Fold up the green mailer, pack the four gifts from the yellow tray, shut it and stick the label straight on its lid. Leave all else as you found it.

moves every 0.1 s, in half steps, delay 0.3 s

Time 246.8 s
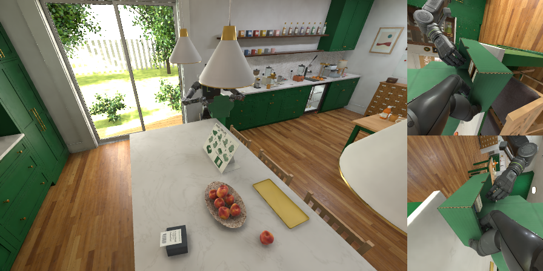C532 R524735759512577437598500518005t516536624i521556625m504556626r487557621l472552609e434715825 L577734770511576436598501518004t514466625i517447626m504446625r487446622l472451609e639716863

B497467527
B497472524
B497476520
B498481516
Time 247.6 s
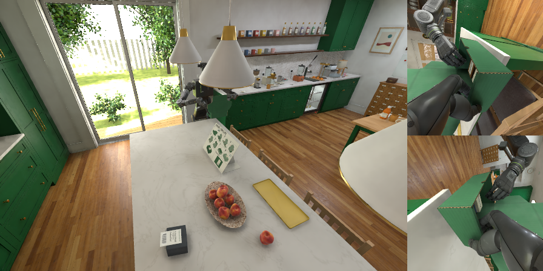C532 R519735757521577439595500533005t516536624i521556625m504556626r487557621l472552609e419715807 L570734775521576438595501532004t514466625i517447626m504446625r487446622l472451609e616716878

B500496500
B500493500
B500489500
B500485500
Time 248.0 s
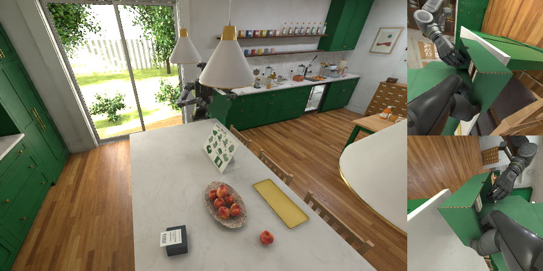C532 R518735757522577439594500534005t516536624i521556625m504556626r487557621l472552609e418715805 L569734776521576438594501534004t514466625i517447626m504446625r487446622l472451609e614716879

B500481500
B500477500
B500473500
B500469500
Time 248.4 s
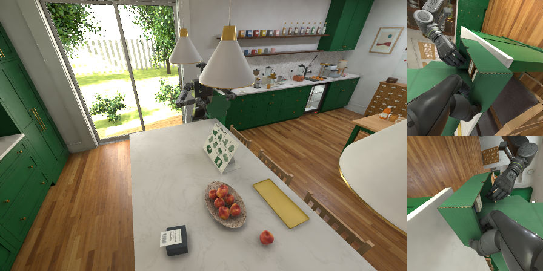C532 R514735755522577439594501534005t516536624i521556625m504556626r487557621l472552609e414715804 L565734774521576439594501534004t514466625i517447626m504446625r487446622l472451609e610716877

B500466499
B500463499
B500460500
B500456500
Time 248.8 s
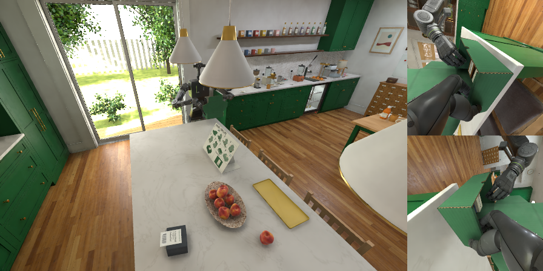C532 R503735751522577439594501534005t516536624i521556625m504556626r487557621l472552609e404715800 L554734770521576438594501534004t514466625i517447626m504446625r487446622l472451609e600716873

B500454499
B500451499
B500447500
Rt500517494i499487495 B500445500
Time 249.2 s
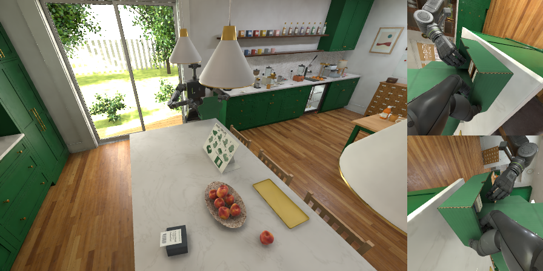C532 R487735745521577439594501534005t516536624i521556625m504556626r487557621l472552609e388715794 L537734764521576438594501533004t514466625i517447626m504446625r487446622l472451609e584716867

B500442499
B500440499
B500437500
B500436500
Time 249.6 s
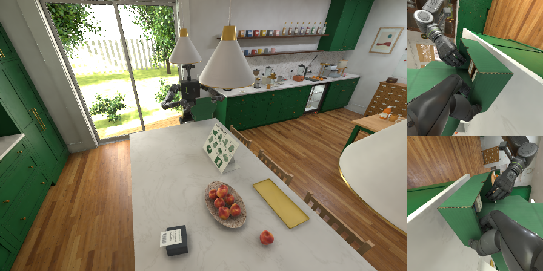C532 R466735737521577439594500534005t515536624i521556625m504556626r487557621l472552609e368715787 L516734756521576438594501533004t514466625i517447626m504446625r487446622l472451609e564716860

B500435499
B500432499
B500430499
B500429500
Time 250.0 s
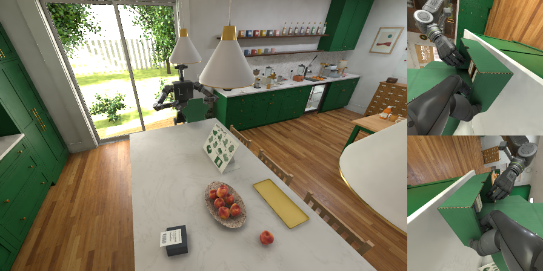C532 R441735728521577439594500534005t515536624i521556625m504556626r487556621l472552609e343715778 L492734747521576438594501533004t514466625i517447626m504446625r487446622l472451609e540716851

B500430499
B500428499
B500428499
B500427500
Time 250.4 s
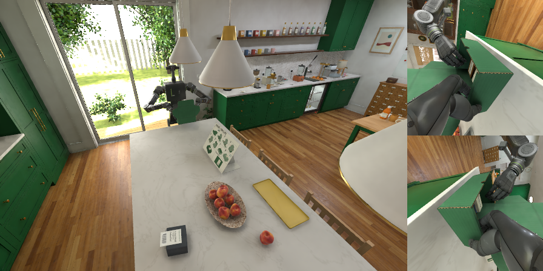C532 R413735718521577439594500534005t515536624i521556625m504556626r487556621l472552609e316715768 L464734737521576438594501533004t514466625i517447626m504446625r487446622l472451609e513716841

B500427500
B500426499
B500428499
B500427499
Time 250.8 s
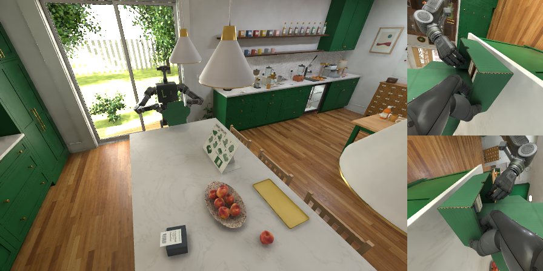C532 R385735708521577439594500533005t515536624i521556625m504556626r487556621l472552609e288715758 L436734726521576438594501533004t514466625i517447626m504446625r487446622l472451609e484716830

B500429500
B500430499
B500430499
B500432499
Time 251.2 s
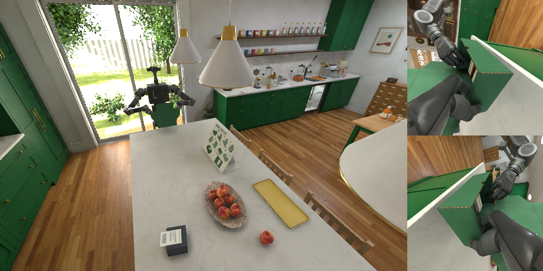C532 R359735698521577439594500533005t515536624i521556625m504556626r487556621l472552609e259715748 L410734717521576438595501533004t514466625i517447626m504446625r487446622l472451609e456716819

B500433500
B500435500
B500438500
B500439499
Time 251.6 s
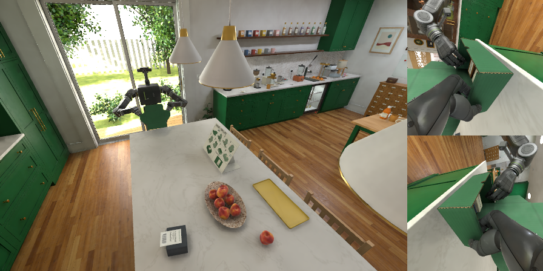C532 R328735687521577439594500533005t515536624i521556625m504556626r487556621l472552609e231715738 L379734706521576438595501532004t514466625i517447626m504446625r487446622l472451609e428716809

B500441499
B500442499
B500445500
B500449500
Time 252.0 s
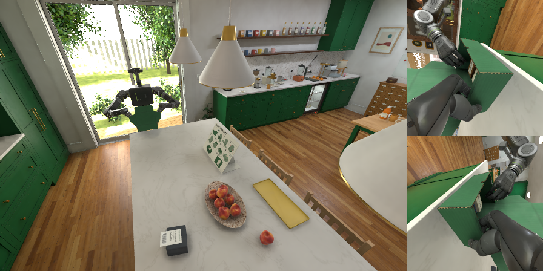C532 R303735679521577439594500533005t515536624i521556625m504556626r487556621l472552609e206715729 L354734697521576438595501532004t514466625i517447626m504446625r487446622l472451609e403716800

B500452500
R503498503500500500500 B500454499
B500458499
B500461499
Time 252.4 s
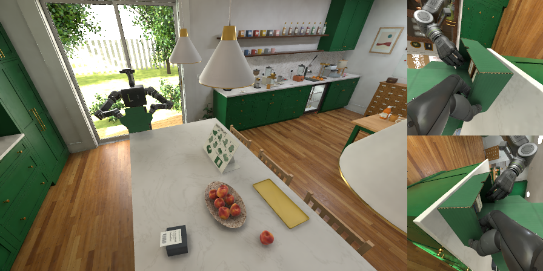C532 R282735671521577439595500533005t515536624i521556625m504556626r487556621l472552609e185715722 L333734689521576438595500532004t514466625i517447626m504446625r487446622l472451609e382716792

B500464500
B500468500
B500472500
B500475500
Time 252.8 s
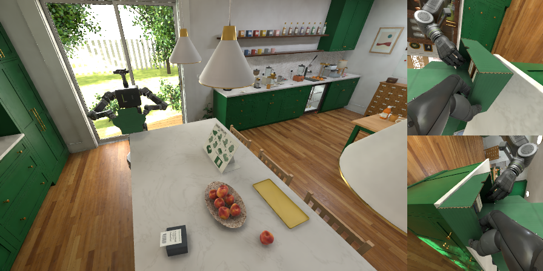C532 R265735665521577439594500533005t515536624i521555625m504556626r487556621l472552609e167715716 L316734683520576438595501532004t514466625i517447626m504446625r487446622l472451609e365716786

B500479500
B500482500
B500486500
B500490500
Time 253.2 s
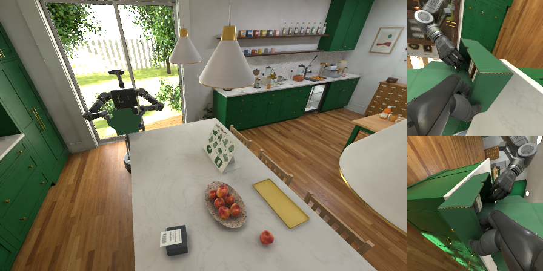C532 R254735661521577439594500533005t515536624i521555625m504556626r487556621l472552609e156715712 L305734679520576438595501532004t514466625i517447626m504446625r487446622l472451609e353716782

B500494500
hold
B500496504
B500492510
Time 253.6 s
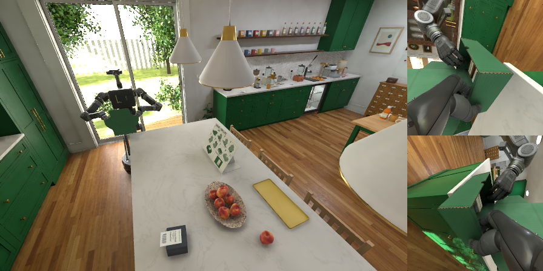C532 R249735659521577439594500533005t515536624i521555625m504556626r487556621l472552609e150715710 L300734678521576438595500532004t514466625i517447626m504446625r487446622l472451609e347716780

B501486517
R492498500 B501481523
B501475530
B502469537
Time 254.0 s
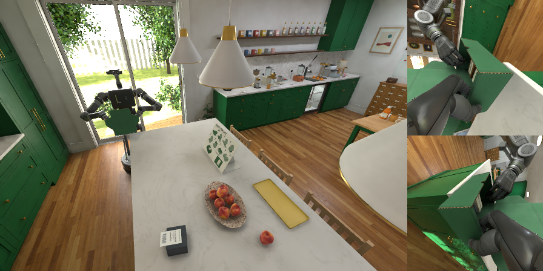C532 R251735659522577440594500535005t515536624i521555625m504556626r487556621l472552609e149715708 L301735678521576438594501534004t514466625i517447626m504446625r487446622l472451609e345716781

B503464544
B504459550
B504455555
B504451560
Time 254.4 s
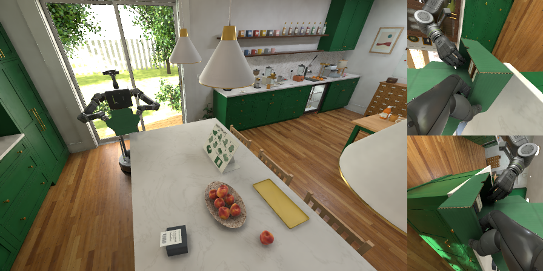C532 R253735657528577442590500543005t515536624i521555625m504556626r487556621l472552609e148715698 L301734681527576441591501542004t514466625i517447626m504446625r487446622l472451609e337716786

B505447565
B506443570
B507440573
B507436577
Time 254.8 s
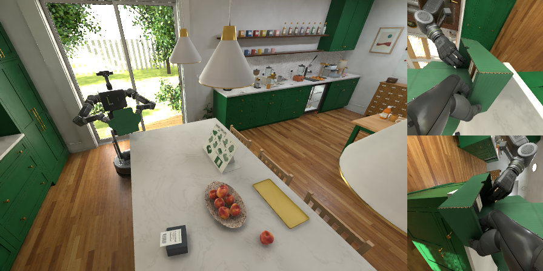C532 R258735655537577447582500557005t515536624i521555625m504556626r487556621l472552609e148715678 L302734686536576446582501557004t514466625i517447626m504446625r487446622l472451609e321716795

B507434579
B507433582
B508432584
B508431585
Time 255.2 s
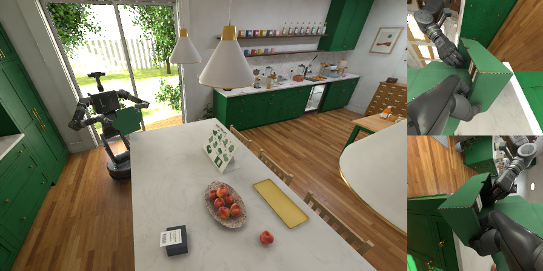C532 R266735652547577456568500574005t515536624i521555625m504556626r487556621l472552609e153715652 L302734692547576455568501573004t514466625i517447626m504446625r487446622l472451609e298716803

B509429586
B509429586
B508430585
Rt502517494i499487494r501497499 B508431585
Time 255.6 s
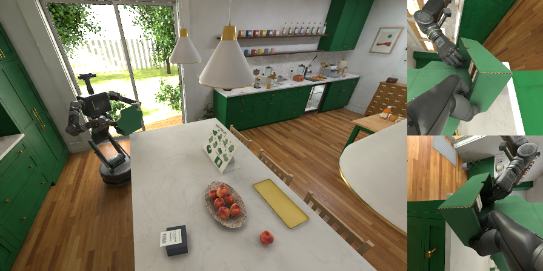C532 R274735652556577469548500588005t515536624i521555625m504556626r487556621l472552609e165715625 L300734699557576468549501587004t514466625i517447626m504446625r487446622l472451609e270716806

Lt503477492 B508432583
B508433581
B507437577
B506439575
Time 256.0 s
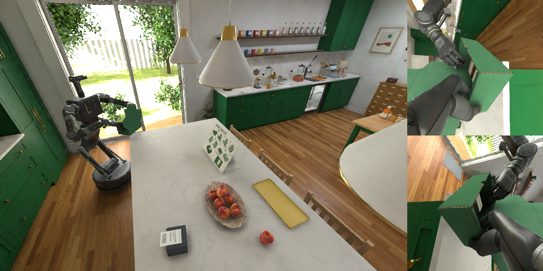C532 R283735653562577484525500597005t515536624i521555625m504556626r488556621l472552609e184715600 L297734705563576483526501597004t514466625i517447626m504446625r487446622l472451609e241716801

B506442571
B506445567
B505450561
B504454556
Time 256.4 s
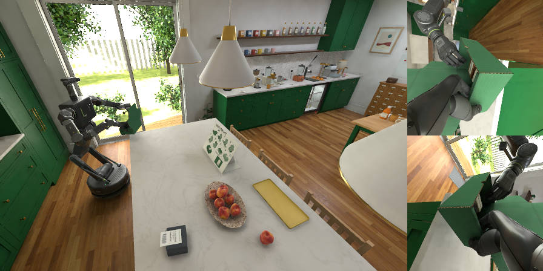C532 R291735656564577498503500600005t516536624i521555625m504556626r488556621l472552609e206715582 L292734710565576497504501600004t514466625i517447626m504446625r487446622l472451609e216716791

B503458551
B503462546
B503468540
B502473533
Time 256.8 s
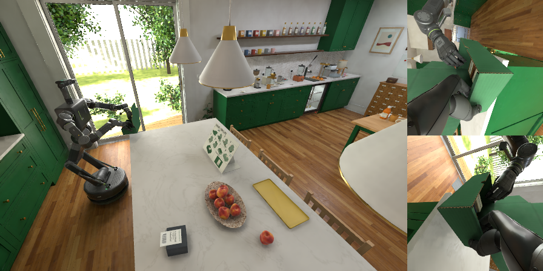C532 R297735659564577509485500599005t516536624i521555625m504556626r488556621l472552609e227715572 L288734713564576509486501599004t514466625i517447626m504446625r487446622l472451609e198716779

B501478527
B501483520
B501489513
B500495506
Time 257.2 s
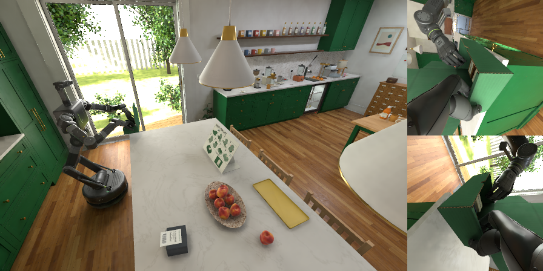C532 R300735662562577516474500597005t516536624i521555625m504556626r488556621l472552609e241715567 L286734714563576516475501597004t514466625i517447626m504446625r487446622l472451609e188716769

B500498501
B500496500
B501491500
B501486500
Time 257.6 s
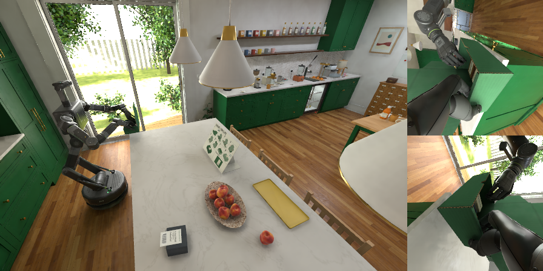C532 R301735663562577519471500596005t516536624i521555625m504556626r488556621l472552609e246715566 L285734715563576518472500596004t514466625i517447626m504446625r487446622l472451609e184716765

B501481500
B501476500
B501472501
B502469501
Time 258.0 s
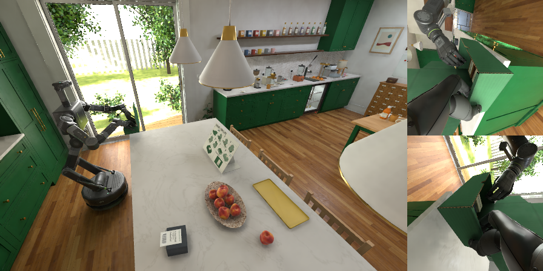C532 R301734661562577518471500596005t516536624i521555625m504556626r488556621l472552609e248715563 L285734713563576518472501596004t514466625i517447626m504446625r487446622l472451609e186716762

B502465501
B502462500
B502457501
B502454501
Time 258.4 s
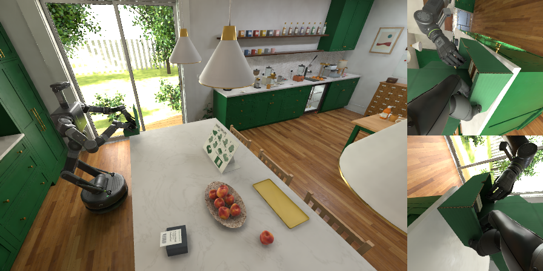C532 R306735649562577519471500596005t516536624i521555625m504556626r488556621l472552609e252715552 L290734700563576518472501596004t514466625i517447626m504446625r487446622l472451609e189716752

B503450501
B503447501
B503444501
B503441501
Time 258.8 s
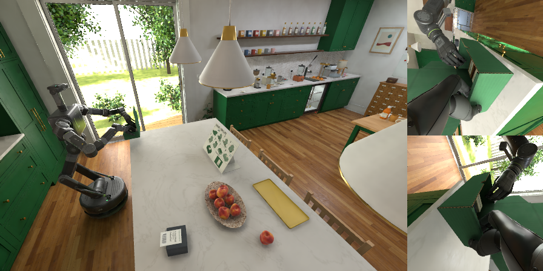C532 R312735632562577519471500596005t516536624i521555625m504556626r488556621l472552609e258715536 L296734684563576518471501596004t514466625i517447626m504446625r487446622l472451609e195716736

B503440501
B503437501
B504435501
B504432501
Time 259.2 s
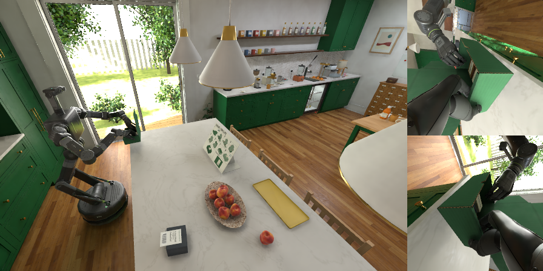C532 R321735610561577519470500596005t516536624i521555625m504556626r488556621l472552609e266715515 L304734662562576518471501596004t514466625i517447626m504446625r487446622l472451609e203716714

B504432501
B504430501
B504430501
B504428502
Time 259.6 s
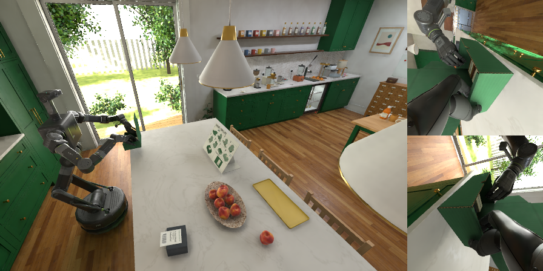C532 R330735585561577519470500595005t516536624i521555625m504556626r488556621l472552609e276715490 L314734636562576518471501596004t514466625i517447626m504446625r487446622l472451609e212716689

B504427502
B503428501
B503427501
B504428501
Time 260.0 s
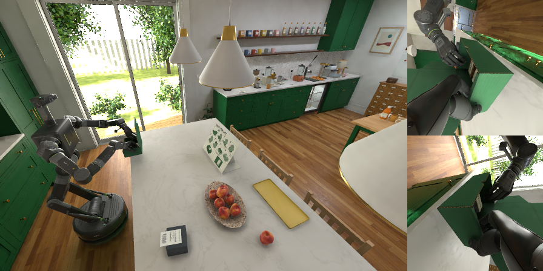C532 R341735558561577519470500595005t516536624i521555625m504556626r488556621l472552609e287715462 L324734609562576519470501596004t514466625i517447626m504446625r487446622l472451609e222716661

B504429502
B504429501
B504431501
B504433501
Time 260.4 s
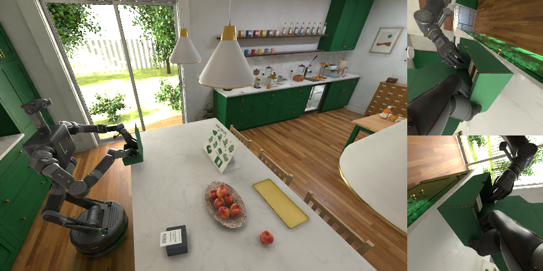C532 R351735529561577520469500595005t516536624i521555625m504556626r488556621l472552609e298715434 L335734581562576519470501595004t514466625i517447626m504446625r487446622l472451609e232716633

B504434502
B503437501
B503439501
B503441501
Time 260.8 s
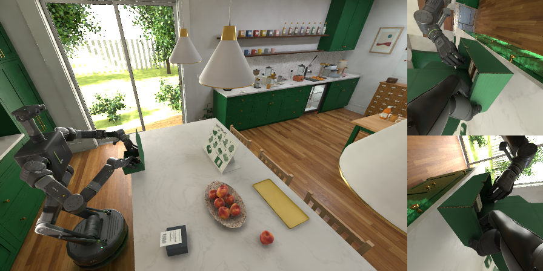C532 R362735503561577520469500595005t516536624i521555625m504556626r488556621l472552609e309715407 L345734554562576519470501595004t514466625i517447626m504446625r487446622l472451609e243716606

B503444501
B503447501
B503451501
B502453501
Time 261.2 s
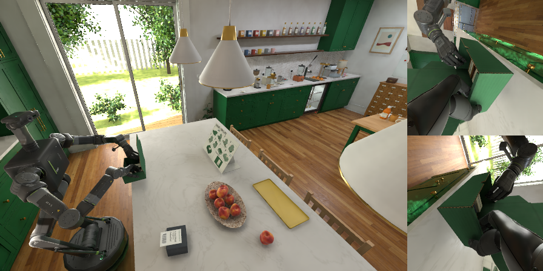C532 R371735480561577520469500595005t516536624i521555625m504556626r488556621l472552609e318715384 L354734531562576519470501595004t514466625i517447626m504446625r487446622l472451609e251716582

B502457501
B502461501
B502465500
B502468500
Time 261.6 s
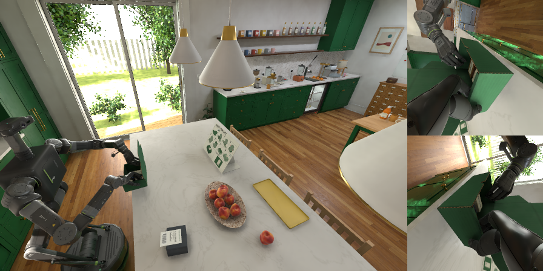C532 R379735461561577520468500595005t516536624i521555625m504556626r488556621l472552609e326715364 L361734512562576520469501595004t514466625i517447626m504446625r487446622l472451609e259716562

B502472501
B501476501
B501481500
B501485500
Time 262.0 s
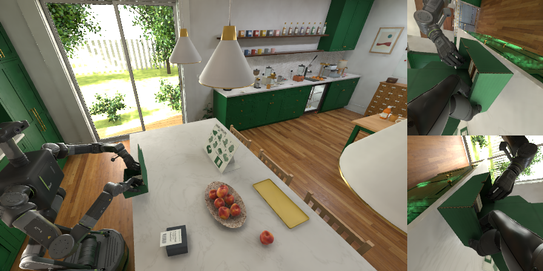C532 R384735448561577520468500595005t516536624i521555625m504556626r488556621l472552609e332715350 L367734499562576520469501595004t514466625i517447626m504446625r487446622l472451609e264716548

B501490500
hold
hold
hold
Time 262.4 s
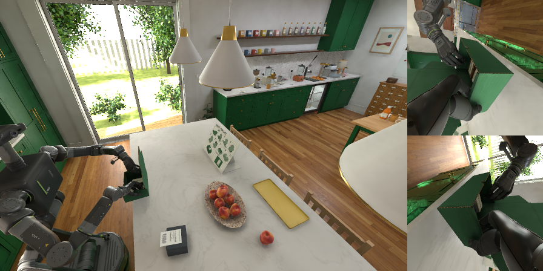C532 R387735441561577520468500595005t516536624i521555625m504556626r488556621l472552609e335715342 L369734492562576520469500595004t514466625i517447626m504446625r487446622l472451609e268716540

hold
hold
hold
R499498498500500500500 L499498498
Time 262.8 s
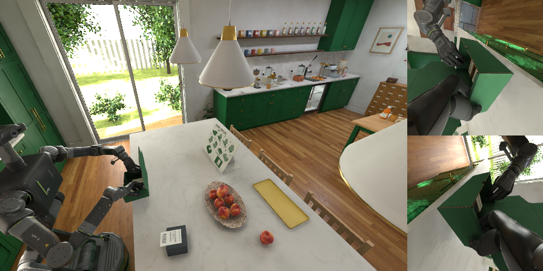C532 R387735441561577520468500595005t516536624i521555625m504556626r488556621l472552609e336715341 L370734492562576520469501595004t514466625i517447626m504446625r487446622l472451609e268716539

B507499502
B520499507
Lt504476491 B533498511
B538498512
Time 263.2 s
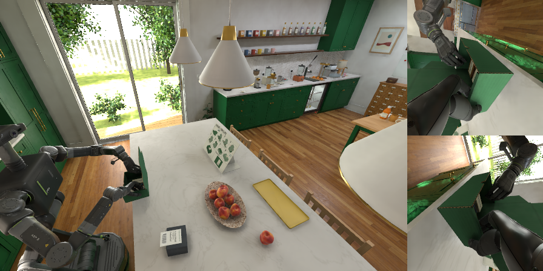C532 R387735441561577520468500595005t516536624i521555625m504556626r488556621l472552609e336715341 L370734492562576520469501595004t514466625i517447626m504446625r487446622l472451609e268716539

B534497510
B521498506
hold
hold
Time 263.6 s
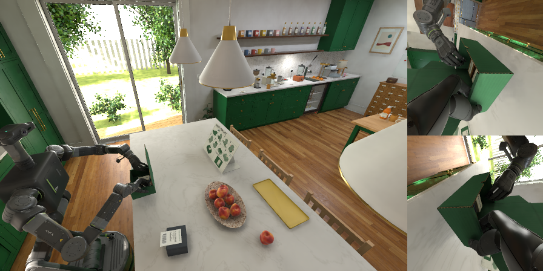C532 R400735449560577522465500594005t516536624i521555625m504556626r488556621l472552609e349715347 L381735499561576522466501594004t514466625i517447626m504446625r487446622l472451609e276716543

hold
Rr500498499
hold
hold
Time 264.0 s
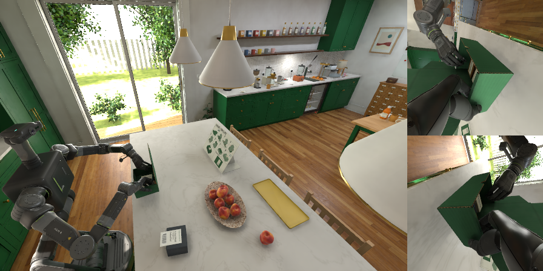C532 R401734450561576523465500594005t516536624i521555625m504556626r488556621l472552609e355715348 L382734500562576522466500594004t514466625i517447626m504446625r487446622l472451609e279716545

hold
hold
L490492497
R494494498
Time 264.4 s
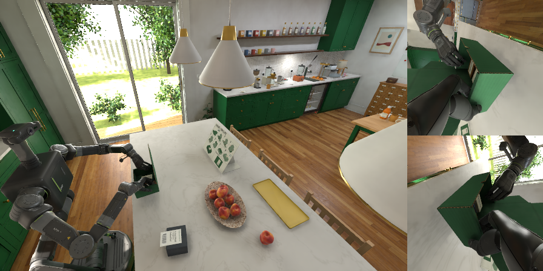C532 R403735451560577522465500594005t516536624i521555625m504556626r488556621l472552609e355715349 L384735501561576522466501594004t514466625i517447626m504446625r487446622l472451609e280716544

hold
R501504498 L501504498
R497512495 L497512495
R494524490 L494524490
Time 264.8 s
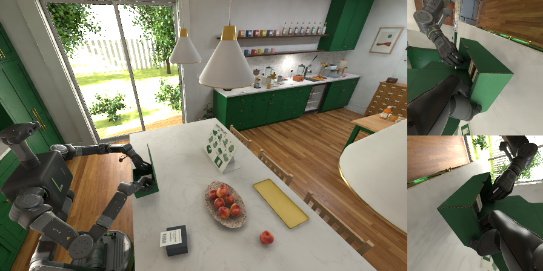C532 R402734450560577523465500594005t516536624i521555625m504556626r488556621l472552609e355715349 L383734501561576522466501594004t514466625i517447626m504446625r487446622l472451609e280716544

R493534488500498500500 L493534488
R495548488 L493548488500498500500
R496558491 L495558488
R498556493 L496556493
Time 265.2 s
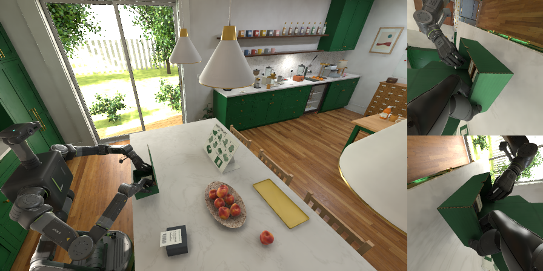C532 R402738449560577522465500594005t516536624i521555625m504556626r488556621l472552609e354716348 L383738500561576522466501594004t514466625i517447626m504446625r487446622l472451609e279717544

R497540495 L497540495
R497524497 L497524497
R496516499t501518493i499488495r500499500 L496518499
R496510499 L498510499
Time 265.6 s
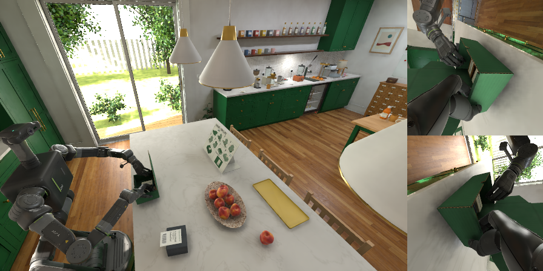C532 R402749448560577523464500593005t516536624i521555625m504556626r488556621l472552609e351720346 L382748498561576522465500594004t514466625i517447626m504446625r487447622l472451609e277722542

L498504499
R498498501
hold
hold
